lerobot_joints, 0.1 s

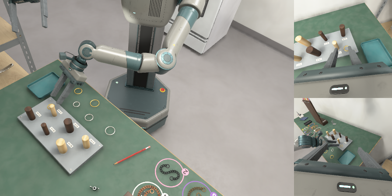R joints -7 69 47 134 -94 80 36, 490 -461 302, 77 25 -58, 8 -95 -30, 128. L joints 68 -12 -73 76 -144 70 40, 669 -320 82, 50 -45 -74, -67 -74 0, 43. Torso joints 690. Camera 1278 70 923, -64 0 -77, -13 99 11
{"right_j1.pos": -7.0, "right_j2.pos": 69.1, "right_j3.pos": 47.1, "right_j4.pos": 133.6, "right_j5.pos": -94.5, "right_j6.pos": 80.3, "right_j7.pos": 36.3, "right_grip.pos": 100, "left_j1.pos": 68.0, "left_j2.pos": -11.8, "left_j3.pos": -73.4, "left_j4.pos": 75.9, "left_j5.pos": -143.8, "left_j6.pos": 70.3, "left_j7.pos": 40.3, "left_grip.pos": 34, "t1.pos": 689.5}

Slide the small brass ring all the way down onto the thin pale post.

{"right_j1.pos": -6.9, "right_j2.pos": 69.3, "right_j3.pos": 47.0, "right_j4.pos": 133.6, "right_j5.pos": -94.4, "right_j6.pos": 80.3, "right_j7.pos": 36.5, "right_grip.pos": 100, "left_j1.pos": 69.4, "left_j2.pos": -13.9, "left_j3.pos": -76.9, "left_j4.pos": 74.5, "left_j5.pos": -144.5, "left_j6.pos": 70.4, "left_j7.pos": 45.5, "left_grip.pos": 34, "t1.pos": 688.5}
